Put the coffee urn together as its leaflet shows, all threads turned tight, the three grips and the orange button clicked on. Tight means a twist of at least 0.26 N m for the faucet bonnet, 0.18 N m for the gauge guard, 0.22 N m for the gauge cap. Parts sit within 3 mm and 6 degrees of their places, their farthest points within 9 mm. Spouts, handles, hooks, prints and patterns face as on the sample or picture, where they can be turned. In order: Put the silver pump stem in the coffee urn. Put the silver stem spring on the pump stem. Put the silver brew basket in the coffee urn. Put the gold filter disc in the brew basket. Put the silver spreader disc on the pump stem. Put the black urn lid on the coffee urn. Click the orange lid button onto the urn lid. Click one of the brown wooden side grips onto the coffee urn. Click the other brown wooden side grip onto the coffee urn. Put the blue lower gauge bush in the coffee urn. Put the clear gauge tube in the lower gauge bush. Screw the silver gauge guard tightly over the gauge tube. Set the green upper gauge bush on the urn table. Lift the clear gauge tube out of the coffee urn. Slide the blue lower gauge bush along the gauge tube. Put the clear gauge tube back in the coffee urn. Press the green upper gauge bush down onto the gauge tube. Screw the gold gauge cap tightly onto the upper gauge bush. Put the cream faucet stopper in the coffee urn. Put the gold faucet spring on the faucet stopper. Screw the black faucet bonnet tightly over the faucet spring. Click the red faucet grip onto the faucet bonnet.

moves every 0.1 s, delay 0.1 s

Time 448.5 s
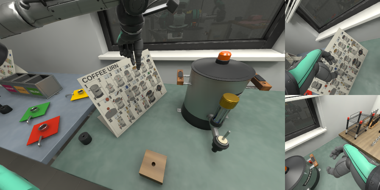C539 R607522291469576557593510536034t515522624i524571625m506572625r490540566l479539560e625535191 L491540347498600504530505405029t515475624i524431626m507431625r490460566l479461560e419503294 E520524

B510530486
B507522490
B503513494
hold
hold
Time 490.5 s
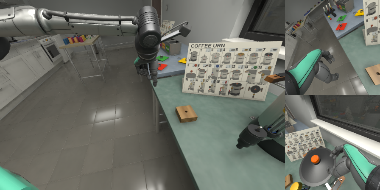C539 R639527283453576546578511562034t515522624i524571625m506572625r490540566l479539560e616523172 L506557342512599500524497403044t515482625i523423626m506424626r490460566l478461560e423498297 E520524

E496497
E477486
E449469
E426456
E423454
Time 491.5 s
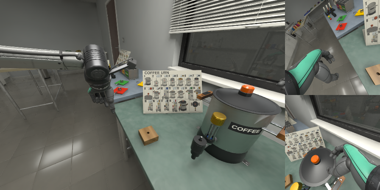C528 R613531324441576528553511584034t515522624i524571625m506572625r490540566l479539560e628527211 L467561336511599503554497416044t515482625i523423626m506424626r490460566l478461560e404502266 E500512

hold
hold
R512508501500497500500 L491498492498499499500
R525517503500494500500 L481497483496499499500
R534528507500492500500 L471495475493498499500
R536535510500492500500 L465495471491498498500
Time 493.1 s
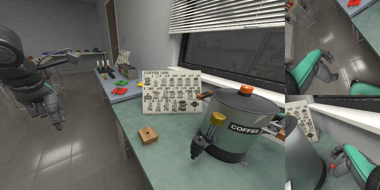C528 R629588335438576520542511590034t515522624i524571625m506572625r490540566l479539560e629537221 L436556309518596479561473426044t515482625i523423626m506424626r490460566l478461560e380516242 E500512

R498518501
hold
hold
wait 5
R500499500
hold
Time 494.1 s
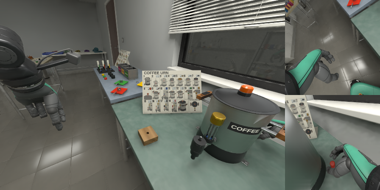C528 R629594335438576520542511590034t515522624i524571625m506572625r490540566l479539560e629539223 L436557309518596479561473426044t515482625i523423626m506424626r490460566l478461560e380516243 E500512

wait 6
Re500501500
Re500505499 Le499502500
hold
hold
hold
hold
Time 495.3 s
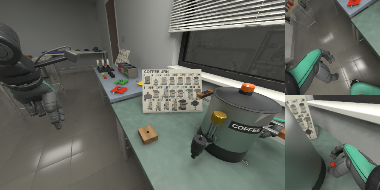C528 R629593335438576520542511590034t515522624i524571625m506572625r490540566l479539560e629539222 L436555308518596479561473426044t515482625i523423626m506424626r490460566l478461560e380516242 E500512

hold
Re499499501
Re499499501
R500500500t500503500i500498500m500497500e499500501
R501504499501500501500t500502500i500500501m500499500e499502501
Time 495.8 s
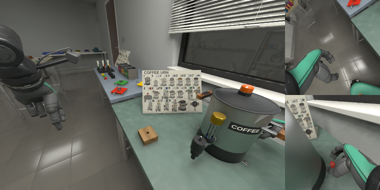C528 R629594335438576520542511590034t515522624i524571625m506572625r490540566l479539560e629539223 L436556309518596479561473426044t515482625i523423626m506424626r490460566l478461560e380516242 E500512

R502507500t500508499i500497500m500497499r500500499l500501498e499502502
R502510500t500499500i499500500m500500501r500500501l501500500e499502503
R500513500t500504499i500497499m500497499r500500499l501500500e499502504
R499513499t500500501i500498500m500498500r500500501l500500501e499502503
R498511499t500502500i500496500m500495500e499502501
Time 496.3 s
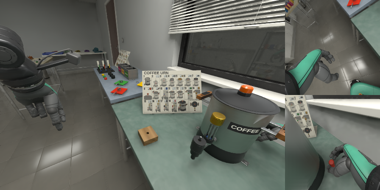C528 R629599335438575520542510590026t515527624i523569625m506568625r490540566l479539559e629541224 L436557309518596479561473426044t515482625i523423626m506424626r490460566l478461560e380516243 E500512

R499506499t500502501e499501501
R500502499500500500500t500504500i500496500m500496500e499499500
Ri500496500m500495500e499498500
Rt500504500i500496500m500495500e499498500
Rt499499500i500496500m500501500e499499500
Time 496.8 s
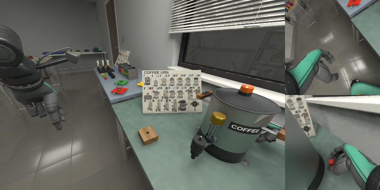C528 R629601335438576520542511590018t516530625i523563625m506563626r490540566l478539560e629541224 L436556309518596479561473426044t515482625i523423626m506424626r490460566l478461560e380516242 E500512

Ri500496500e499499500
Rt500506499i500499500m500496499r500500499e499499500
Rt501514497i499498499m500492498r500500497l501500498e500499500
Rt501512497m500494498e500499500
Rt501512496i499495498m499494497r500500497l501500497e500499500
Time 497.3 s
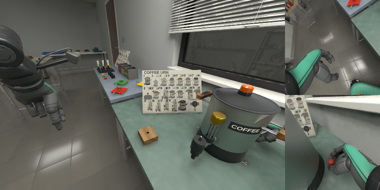C528 R629601335438576520542511590016t515531625i523562625m507562626r490540565l479539559e629541224 L436556309518596479561473426044t515482625i523423626m506424626r490460566l478461560e380516242 E500512

R500500500500500500500t501512496m499493497r500500497e500499500
Rr500500497l501500497e500499500
Ri499494498r500500497e499500500
Rr500500497l500500498e500501500
R500497500m500493497r500501497l500500498
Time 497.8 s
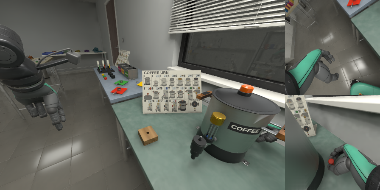C528 R629601335438576520542511590015t516532624i523561625m506562625r490540560l480539555e629541224 L436556309518596479561473426044t515482625i523423626m506424626r490460566l478461560e380516242 E500512

R500487500
R500475500501499500500t501512496r500501498l500501498
R499463500
R498459500500499500500
R498462500t500512497r499501499l500501499
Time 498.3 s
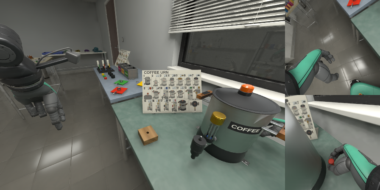C528 R629590335438576520542510590015t516532624i523561625m506561625r491541557l479540552e629540222 L436556309518596479561473426044t515482625i523423626m506424626r490460566l478461560e380516242 E500512

R497472500t500514496m500492497
R498485500r499502499l500501499
R499494500
hold
hold
Rt500515496i499493498
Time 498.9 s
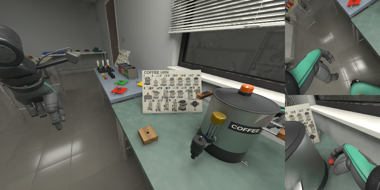C528 R628581335438576520541510591015t516532624i523561625m507561625r490543556l478542551e629538220 L436556309518596479561473426044t515482625i523423626m506424626r490460566l478461560e380516242 E500512

B500501498
Rm499491497 B501505493
Rt501516495 B503510485
B504515477
B505520469
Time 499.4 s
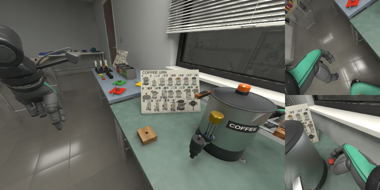C528 R628581335438576520541510591014t516532624i523561625m506561626r490543556l478542551e629538221 L436556309517596479561473426044t515482625i523423626m506424626r490460566l478461560e380516241 E500512

B507525462
B509530454
B510534447
B511538441
B513541436
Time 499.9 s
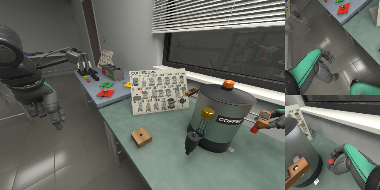C528 R628581335438576520541510591014t516532624i523561625m506561626r490543556l478542551e630538223 L436556309517596479561473426044t515482625i523423626m506424626r490460566l478461560e381516239 E500512

B514545430
B515548425
B516551421
Rt500515495m500491496 B517552417
B518554414
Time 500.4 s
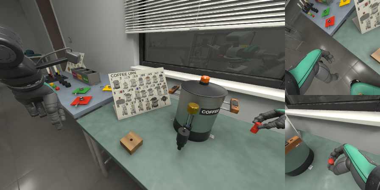C528 R628581335438576520541510591014t516532624i523561625m506561626r490543556l478542551e631538224 L436556309517596479561473426044t515482625i523423626m506424626r490460566l478461560e382516238 E500512

B518556412
B519557411
Rt500516495 B519558409
B519558409
B519557410
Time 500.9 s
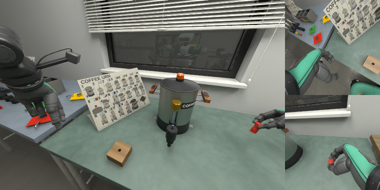C528 R628581335438576520541510591014t516532624i523561625m506561626r490543556l478542551e631538224 L436556309518596479561473426044t515482625i523423626m506424626r490460566l478461560e382516238 E500512

B519556412
B518555413
B517554416
B517551419
B516549424
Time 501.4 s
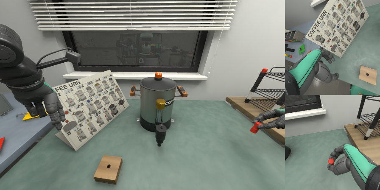C528 R628581335438576520541510591014t516532624i523561625m506561626r490543556l478542551e631538223 L436556309518596479561473426044t515482625i523423626m506424626r490460566l478461560e382516239 E500512

B514546428
B513543433
B512539438
B510535445
B509531452
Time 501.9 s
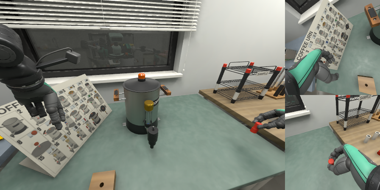C528 R628581335438576520541510591014t516532624i523561625m506561626r490543556l478542551e630538223 L436556309518596479561473426044t515482625i523423626m506424626r490460566l478461560e382516240 E500512

B507527459
B506522466
B504517474
Rt499515495m499490495 B503512482
B502507490
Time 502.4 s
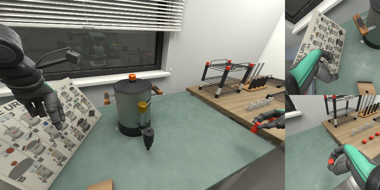C528 R628581335438576520541510591014t516532624i523561625m506561626r490543556l478542551e630538221 L436556309518596479561473426044t515482625i523423626m506424626r490460566l478461560e381516241 E500512

hold
hold
hold
hold
hold
